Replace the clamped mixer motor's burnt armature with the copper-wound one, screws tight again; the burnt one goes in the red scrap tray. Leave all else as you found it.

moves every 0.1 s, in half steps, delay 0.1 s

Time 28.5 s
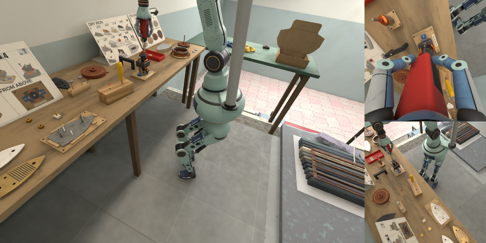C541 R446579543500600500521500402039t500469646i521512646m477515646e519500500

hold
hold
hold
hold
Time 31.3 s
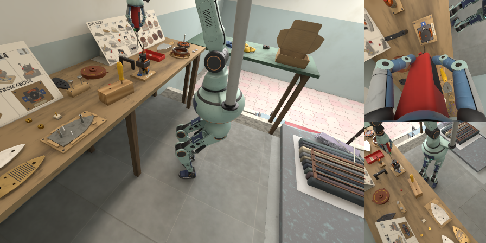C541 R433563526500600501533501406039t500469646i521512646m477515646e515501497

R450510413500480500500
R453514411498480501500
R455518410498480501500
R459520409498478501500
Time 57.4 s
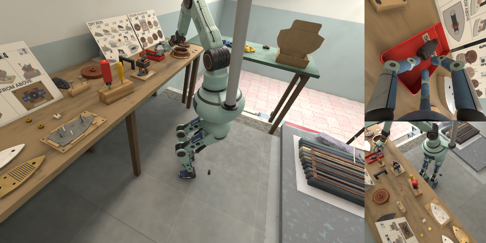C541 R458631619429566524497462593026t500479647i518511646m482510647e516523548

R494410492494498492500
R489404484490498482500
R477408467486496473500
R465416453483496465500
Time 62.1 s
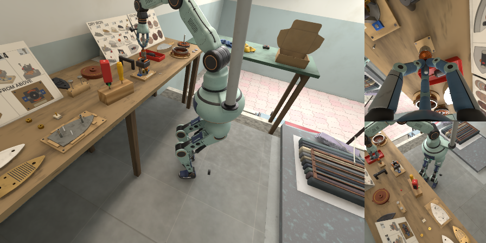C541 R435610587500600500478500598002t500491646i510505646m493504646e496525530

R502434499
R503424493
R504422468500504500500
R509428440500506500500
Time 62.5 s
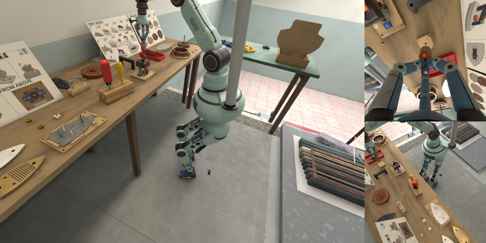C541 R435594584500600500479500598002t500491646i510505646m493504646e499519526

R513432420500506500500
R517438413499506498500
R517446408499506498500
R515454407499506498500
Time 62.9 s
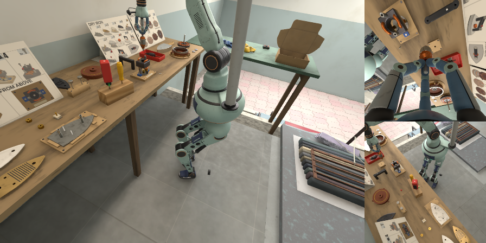C541 R438582568500600500483500599002t500491646i510505646m493504646e505511516

R516466401499506498500
R515478399500506500500
R514498408500506500500
R512516419497506499500
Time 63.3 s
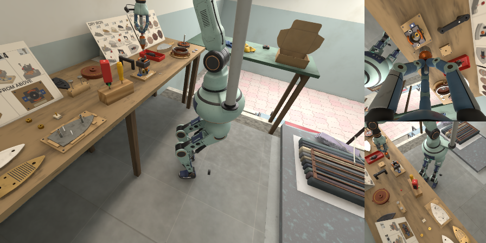C541 R441576546500600501488499599002t500491646i510505646m493504646e515502504

R507524447
R503522476
R501514494
hold
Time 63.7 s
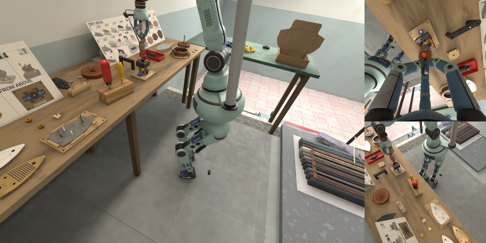C541 R442581536500600500490500599002t500491646i510505646m493504646e519500499

R500498500
hold
R500500500
R500510500t500510495i486493492m514494492
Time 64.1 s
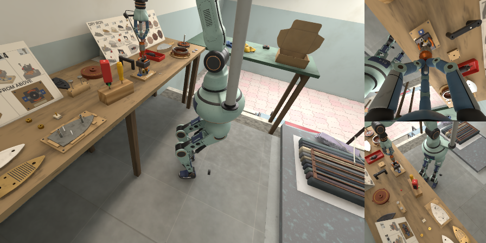C541 R442582536500600500490500599002t500491646i510505646m493504646e518500499

R500522500
R500534500
R500542500
R500542500
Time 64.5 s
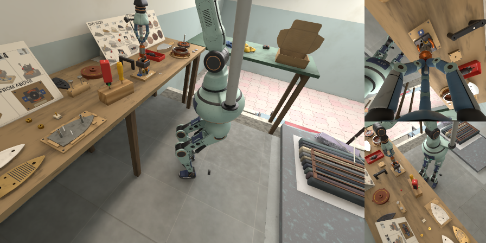C541 R442589537500600500490500599002t500492646i510505646m493504647e517501500

R500540500
R500538500
R500536500
R500534500
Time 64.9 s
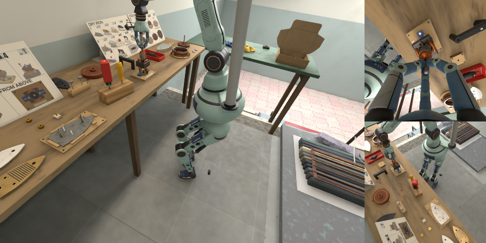C541 R442597537500600500490500599002t500492646i510505646m493504647e515502500

R500532500
R502526499
R502522499
R500520500
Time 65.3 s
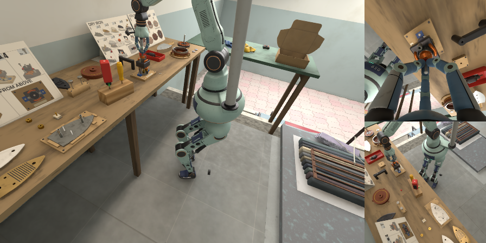C541 R442604537500600500490500599002t500492646i509505646m493504647e512503501

R500518500
R500518500
R500516500
R500508500
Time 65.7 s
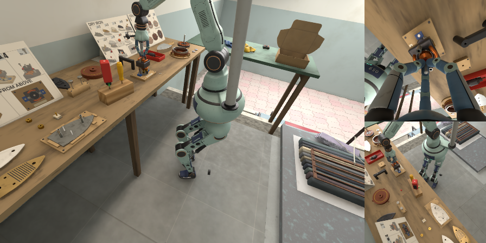C541 R442609537500600500490500599002t500492646i509505646m493504647e510504502

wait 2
R500504500t500505498i493496496m507497496
Rt500499500i499500500m501500500
Rt500498500i502501500m498501500
Rt500496500i504502500m496502500
Rt500491500i508505500m491505500
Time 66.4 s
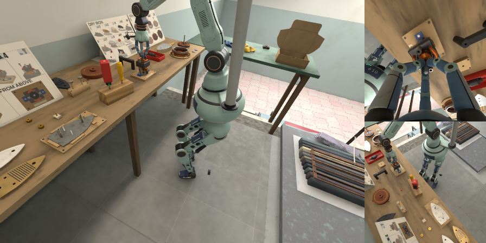C541 R442609537500600500490500599005t500490647i511506647m492505647e510504502

Rt500491500m491505500
Rt500494500i504502500m494503500
hold
Ri499499500
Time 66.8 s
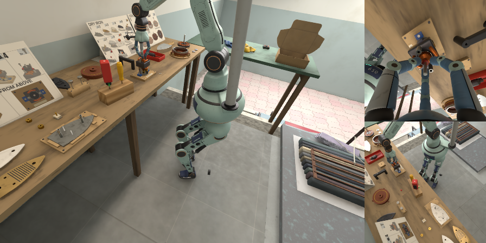C541 R442610537500600500490500599022t500481647i517510647m484509647e510504502

hold
hold
R500488500t500496500i503502500m497502500
R500470500
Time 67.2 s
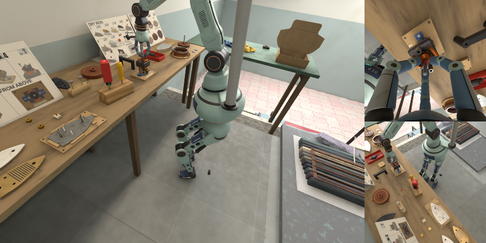C541 R442610537500600500490500599022t500481647i517509647m483509647e510504502

R503446501
R503430501
R500434500
R497448499t500494500i505503500m495503500
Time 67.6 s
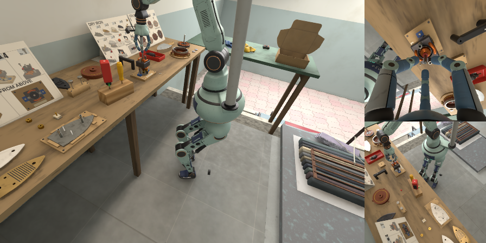C541 R442597537500600500490500599029t500477647i520511647m480511647e515501500

R492466496501500502500t500492500i507504500m493504500
R483478490502498503500
R466474480503496508500
R447460469503494515500
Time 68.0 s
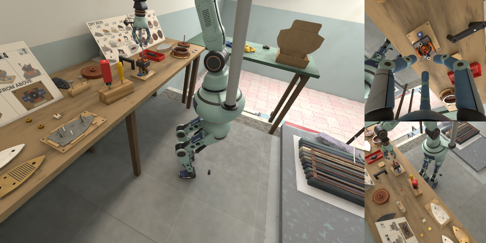C541 R440590536498600501489499599042t500470647i525514647m475514647e516501499

R430446451504490519500
R421434438503488522500
R422432425502486523500
R425434416500484524500
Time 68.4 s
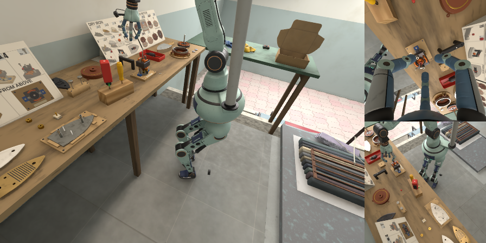C541 R426579526485599503483495598045t500469647i527515647m473515647e516501497

R431438404499482523500
R441446397498480521500
R450456389496478519500
R459466388496478515500
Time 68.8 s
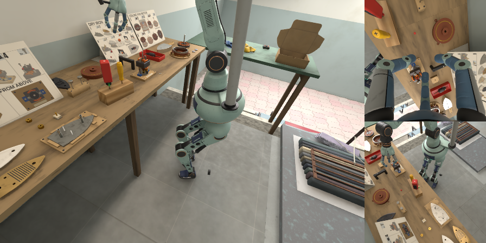C541 R410565505469595500471491595045t500469647i527515647m473515647e515501492

R478484430496486508500
R492496479498494504500
hold
hold
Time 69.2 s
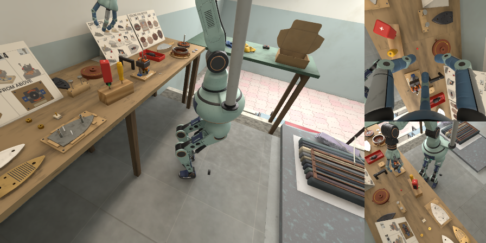C541 R404561490463593495462490592045t500469647i527515647m473515647e514501490

hold
hold
R487500446497490502500
R475500391495480506500
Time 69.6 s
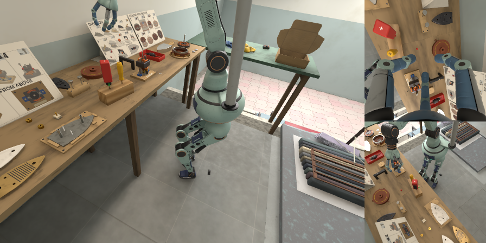C541 R404561489462592494461490592045t500469647i527515647m473515647e514501489

R474506367495476506500
R480514366493476505500
R487522373491478501500
R496530371490478500500
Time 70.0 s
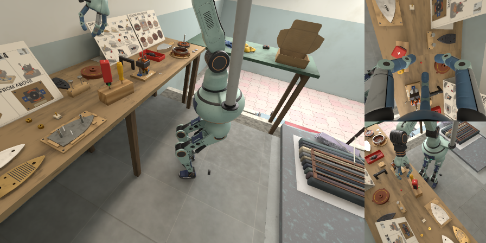C541 R399562463461591485448492585045t500469647i527515647m473515647e510504485

R503536371492478498500
R510542371492478498500
R519546377493480497500
R527548381494480495500
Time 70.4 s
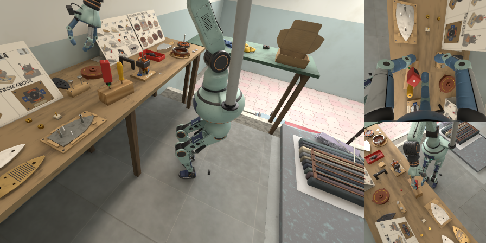C541 R400571432466590473433498574045t500469647i527515647m473515647e503509475

R534554381493480493500
R539556385494480495500
R545560389495478493500
R549562395497478492500
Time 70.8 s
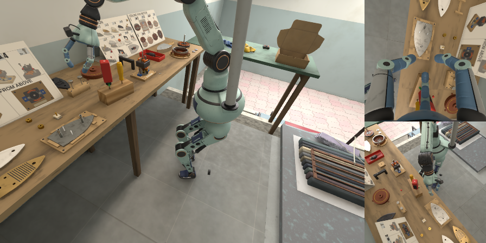C541 R407581409474590466424503565045t500469647i527515647m473515647e500512468

R551564399497478492500
R556564402495478493500
R563568405497478492500
R565570408497480492500
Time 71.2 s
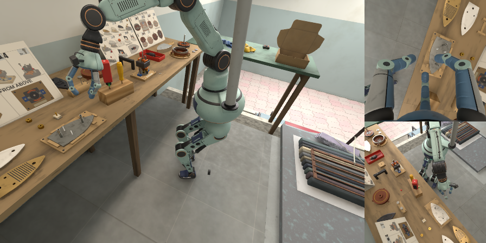C541 R420597383486591461414509550045t500469647i527515647m473515647e497519456

R570574412497480492500
R572572418499480491500
R577574425499480491500
R581578427499482491500
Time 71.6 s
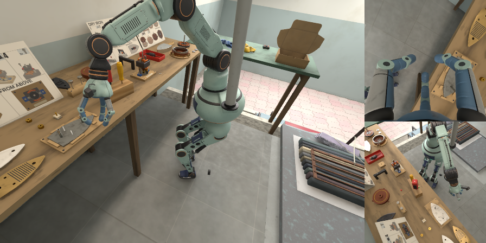C541 R434611367497591459409514538045t500469647i527515647m473515647e497525448

R581578434500484490500
R584578439500484490500
R588580444502484492500
R591582449502486492500
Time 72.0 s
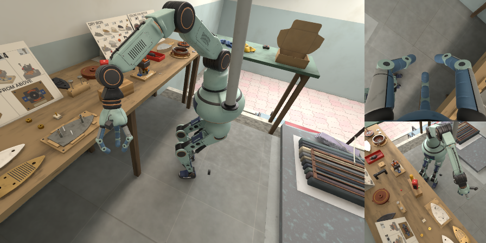C541 R453629352509591460406520526045t500469647i527515647m473515647e498533437

R592584458502486489500
R594586464504488488500
R596588470505488489500
R595588475505488489500
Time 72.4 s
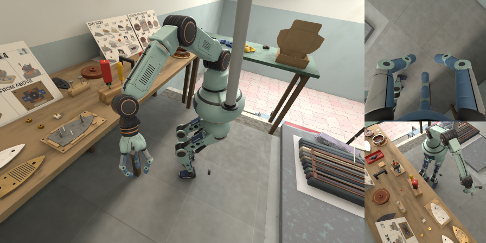C541 R476650341521591464405528516045t500469647i527515647m473515647e501545424

R597590482505490489500
R596588487506492491500
R597590496506490491500
R596590502508490490500
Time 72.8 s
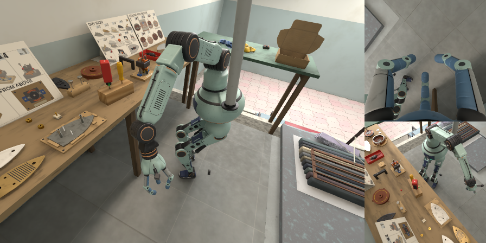C541 R495667338529591470406533511045t500469647i527515647m473515647e505553417

R596592509508492490500
R593590515508494490500
R594590523509494492500
R593592528510494490500
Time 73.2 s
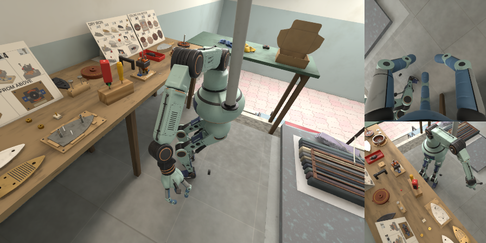C541 R519689340538590478409540507045t500469647i527515647m473515647e513568407

R589592533510496490500
R588590539512496492500
R586588547512496492500
R584588554512498492500
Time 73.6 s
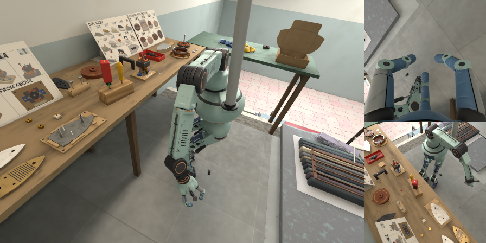C541 R536707347544589487411545507045t500469647i527515647m473515647e518579403

R581586561512498492500
R578584563513498494500
R564572560511500495500
R552556554509500496500
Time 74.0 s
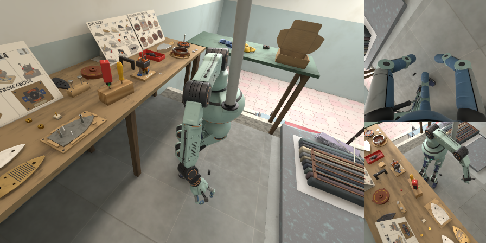C541 R555726360549587496413549510045t500469647i527515647m473515647e525593400

R536540538508500497500
R522524524
R511510512502500499500
R502502503
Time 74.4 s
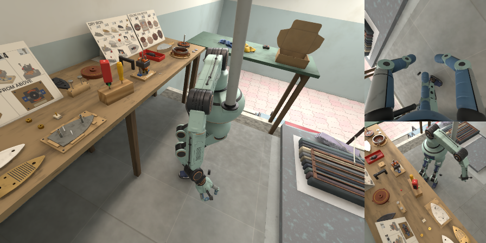C541 R563735370551586501415550513045t500469647i527515647m473515647e528600400

hold
hold
R500500500
R500506500
R502516499e500516500
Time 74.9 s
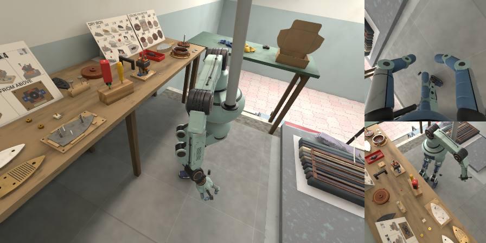C541 R563736370551586501415551513045t500469647i527515647m473515647e528601400

R502526499e498526501
R501534502e498536501
R500542500e499544503
R500548500e499550503
